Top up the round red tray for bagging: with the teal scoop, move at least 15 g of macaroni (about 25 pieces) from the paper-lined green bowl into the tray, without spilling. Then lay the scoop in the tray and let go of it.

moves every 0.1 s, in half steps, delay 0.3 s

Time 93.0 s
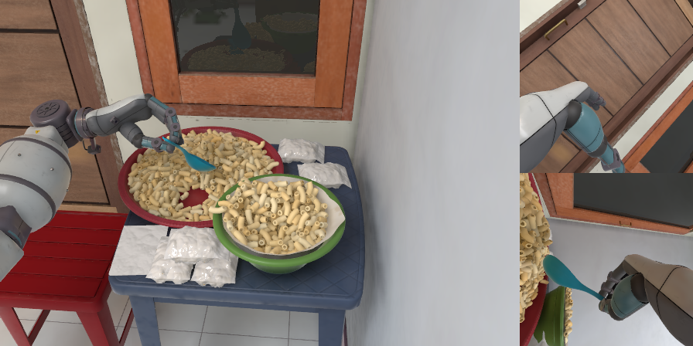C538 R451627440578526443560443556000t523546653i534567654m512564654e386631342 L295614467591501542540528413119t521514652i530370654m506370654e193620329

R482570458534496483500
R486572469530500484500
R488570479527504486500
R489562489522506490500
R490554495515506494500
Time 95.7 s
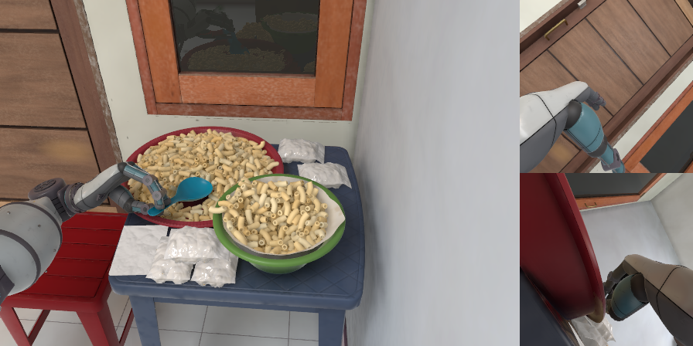C538 R442655426585528457541412524000t523545653i534567654m511564654e379634331 L295614467591501542540528413119t521514652i530370654m506370654e193620328

Rt501518494i499493497m497491495
Rt500505499i500498500m499497499
Rt500499500i500501500m500501500
hold
Rt500500499i500501499m500501499
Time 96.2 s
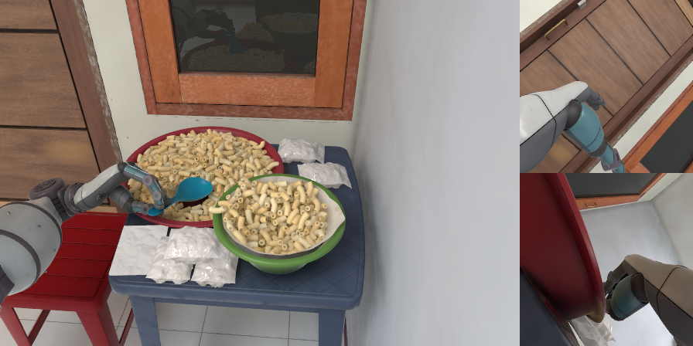C538 R442655426585528457541412524000t523545653i534567654m511564654e379634331 L295614467591501542540528413119t521514652i530370654m506370654e193620328

Rt500500499i500501500m500501500
Rt500498500i500504500m501504500
Rt499493500i500508500m501510500
Rt499490500i500511500m499515500
Rt499489500i500512500m499515500
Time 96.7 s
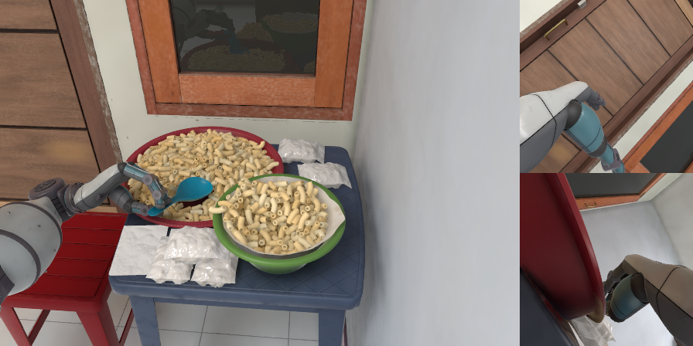C538 R442655426585528457541412524006t523542653i534570654m512567654e379634331 L295614467591501542540528413119t521514652i530370654m506370654e193620328

Rt499491500i500509500m498511500
Rt500496500m498506500
Rm498502501
Rt500501501
hold
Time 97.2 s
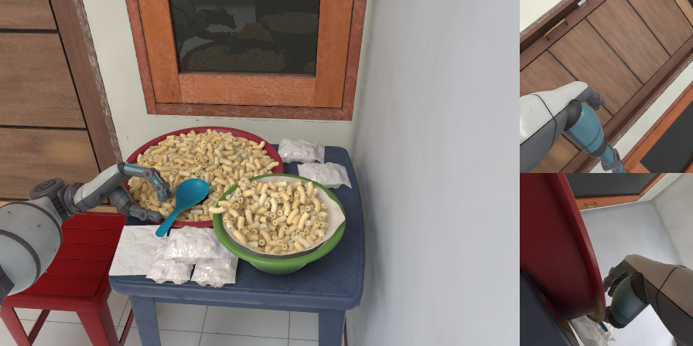C538 R442655426585528457541412524035t521529653i534584654m510585654e379634331 L295614467591501542540528413119t521514652i530370654m506370654e193620328

R501500497t500501500
R502500493502500499500
R498500484504498499500e509502479
R495500476508494499500
R493502471513494501500
R493502471521496505500
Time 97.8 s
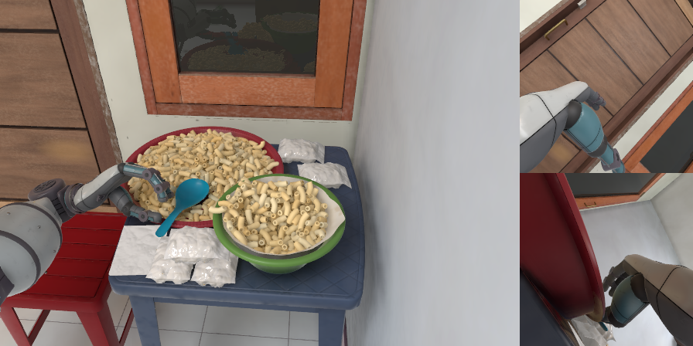C538 R442655425586529457541412523034t522531653i534585654m509585655e380635329 L295614467591501542540528413119t521514652i530370654m506370654e193620328

R495510476529500508500
R499518481534502511500
R503520486535504513500
R502520489530504512500
R497518493524502508500
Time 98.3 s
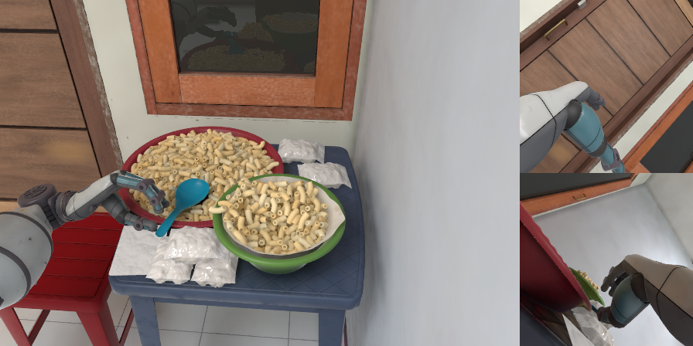C538 R441658419585541466545411506034t522531653i534585654m509585655e378636322 L295614467591501542540528413119t521514652i530370654m506370654e193621328

R487516499518500504500
R465506504511500500500
R445490512
R432462513
R433436510
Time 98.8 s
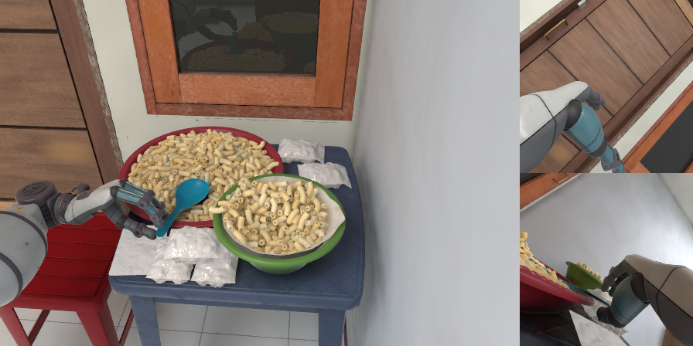C538 R439662418582551475550414488034t522531653i534585654m509585655e373636321 L295614467591501543540528413119t521514652i530370654m506370654e193621328

R436416500
R443406491
R448400481
R457404476e493500477
R473438480
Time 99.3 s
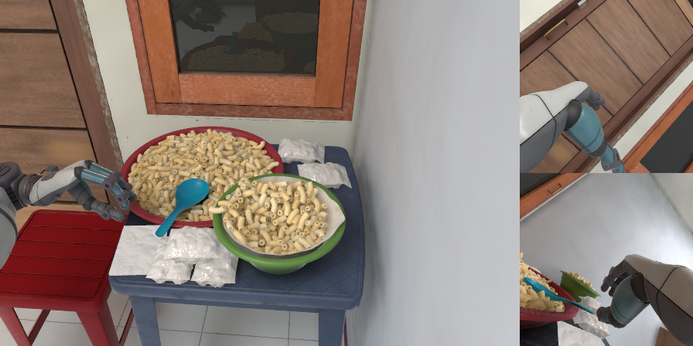C538 R424649419582552475550414488034t522531653i534585654m509585655e367637321 L295614467591501542540528413119t521514652i530370654m506370654e193621328

hold
hold
hold
hold
hold
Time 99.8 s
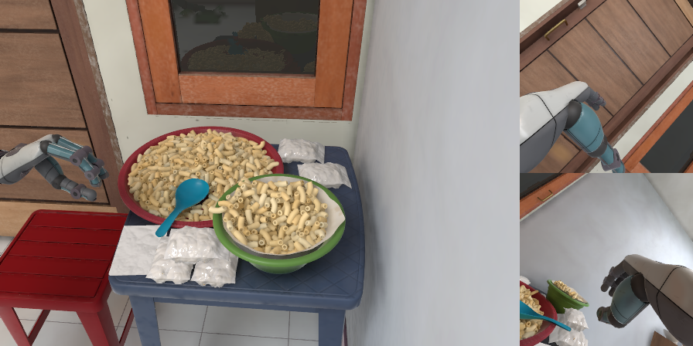C538 R417633415582552474550415488034t522531653i534585654m509585655e365637317 L295614467591501542540528413119t521514652i530370654m506370654e193620328

hold
hold
hold
hold
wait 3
R516498503504500511500t500498500i500503500m500503499
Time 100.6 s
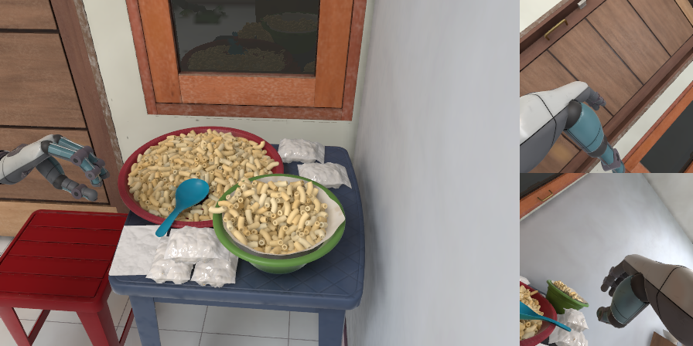C538 R417633415582551474550414488034t522531653i534585654m509585655e365637317 L295614467591501542540528413119t521514652i530370654m506370654e193620328

R534498504507500525500t500494500i500506500m500506499
R543496507510500533500t500491500i500509500m500509500
R543500507510500533500t500489500i500511500m500511500
R541502508509498531500t500489500i500511500m500511500
R541506506511498530500t500488500i500512500m500511500
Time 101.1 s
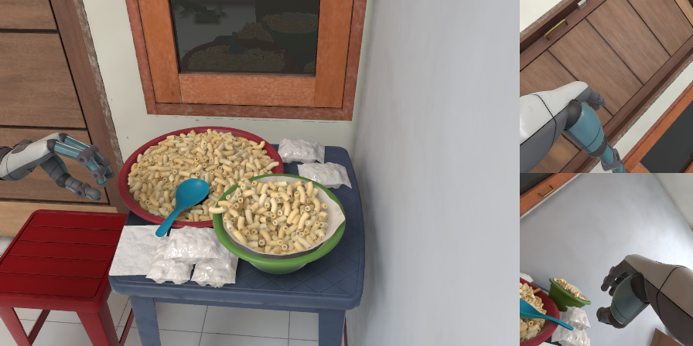C538 R420633416578558475556419486038t522529653i534587654m509587654e365637318 L295614467591501542540528413119t521514652i530370654m506370654e193620328

R541508506511500528500t500488500i500511500m500511500
R540510504511500528500t500488500i500511500m500511500
R538512505508500527500t500489500i500511500m500512500e508500516
R538514505508500527500t500489500i500511500m500512500
R538514505507500525500t500488500i500511500m500512500
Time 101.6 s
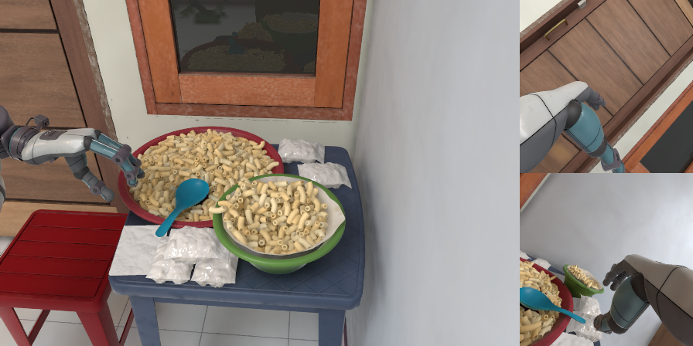C538 R431636418557580482577440479076t521510653i534606654m509606654e364637322 L295614467591501542540528413119t521514652i530370654m506370654e193620328

R536516504509500524500i500510500m500511500
R531516503508500522500t500489499i500511499m500511500
R529516504508500521500i500508499m500508500
R529516504507500519500t500494499
R527516503507500519500
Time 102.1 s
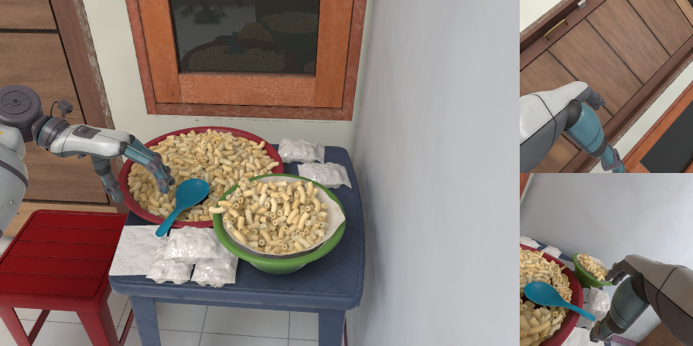C538 R439641419537592488589461476110t521493653i534623654m509624654e365637326 L295614467591501542540528413119t521514652i530370654m506370654e193621328

R525516504506500517500
R520514503505500513500
R518512502504500511500
R515512501504500511500
R515510501504500509500
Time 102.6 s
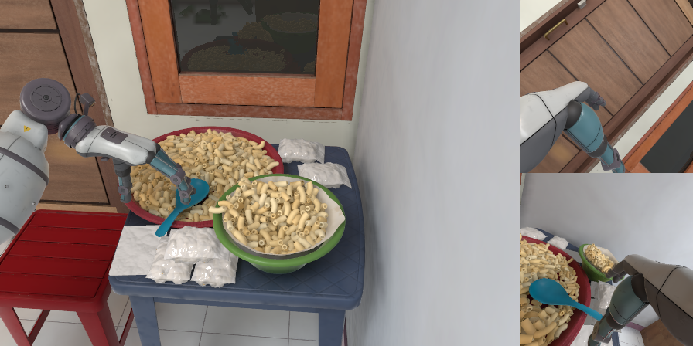C538 R445645421522597494594477474119t521486652i534630653m509630654e366636330 L295614467591501542540528413119t521514652i530370654m506370654e193621328

R511508502502500506500
R507504502501500504500
hold
R502502499
hold
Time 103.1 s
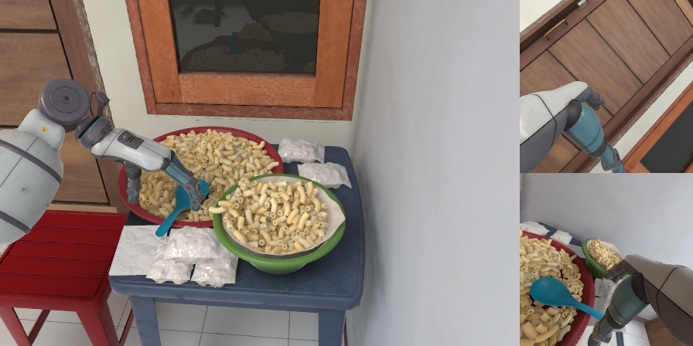C538 R448648421514599496595485474119t521486652i534630653m509630654e367636332 L295614467591501542540528413119t521514652i530370654m506370654e193621328

hold
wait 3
R498498501
R497498499e507500495
Re507500495
hold
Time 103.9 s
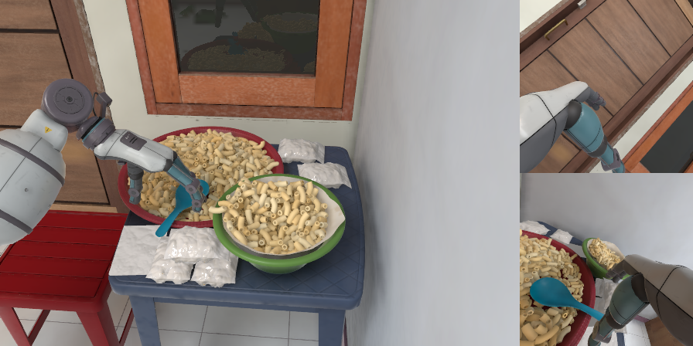C538 R449648421514599496595486474119t521486652i534630653m509630654e367636332 L295614467591501542540528413119t521514652i530370654m506370654e193621328

hold
hold
hold
hold
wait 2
R502500499
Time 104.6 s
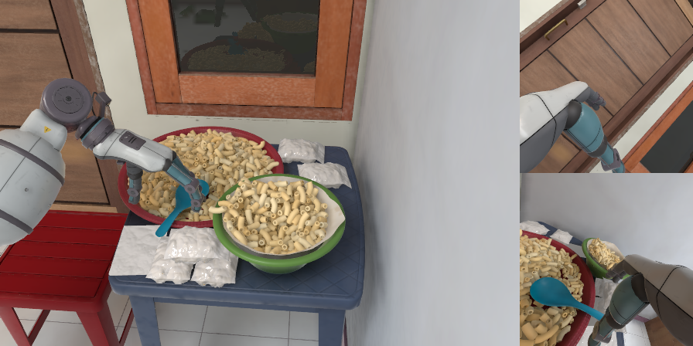C538 R449648421514599496595486474119t521486652i534630653m509630654e368636331 L295614467591501542540528413119t521514652i530370654m506370654e193621328

R507504497
R517506494
R522504492
R523500493
R523496493
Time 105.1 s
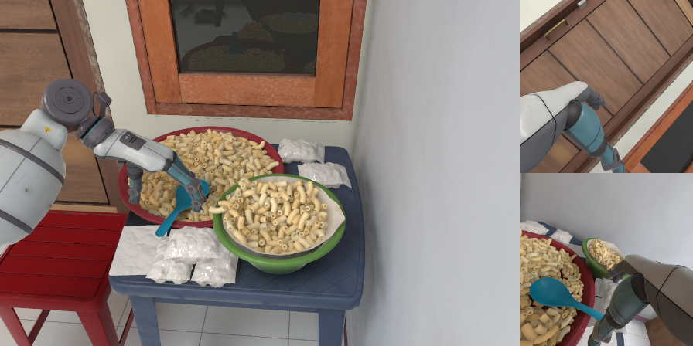C538 R449649421514599496595486474119t521486652i534630653m509630654e369636331 L295614467591501542540528413119t521514652i530370654m506370654e193621328

R523492493
R525490493
R526492495
R528494494
R527496492
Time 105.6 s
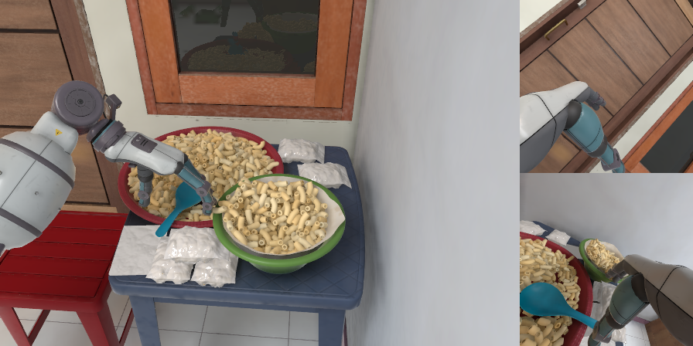C538 R455648419514599496595486474119t521486652i534630653m509630654e371636331 L295614467591501542540528413119t521514652i530370654m506370654e193621328

R529498491i499500500
R525498493
R518494496
R508490499
R499476503
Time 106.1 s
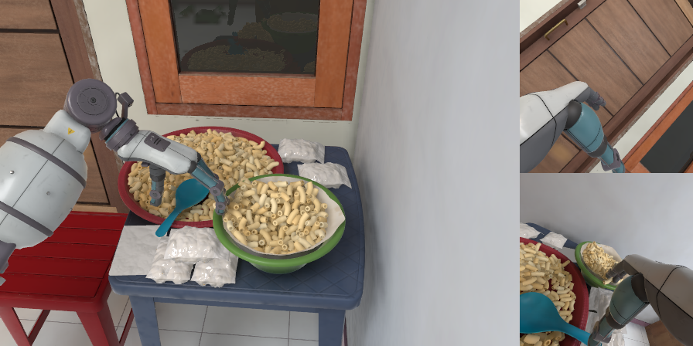C538 R462647417514599496595486474119t521486652i534630653m509630654e376635331 L295614467591501542540528413119t521514652i530370654m506370654e193621328

R491458504e510496509
R480436503e510496515
R470422500e508496521
R450418491e494498517
R431422477e482502504
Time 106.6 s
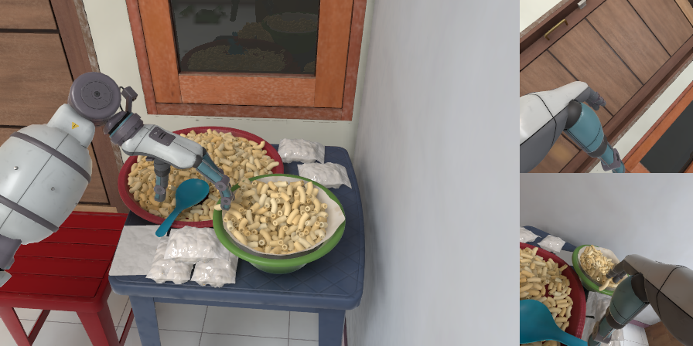C538 R463641417514599496595486474119t521486652i533630653m509630654e378634333 L295614467591501542540528413119t521514652i530370654m506370654e193620328

R417434456e470506483
R412448441e464510467
R412460431e459510453
R416472425e452510445
R424484428e442508449
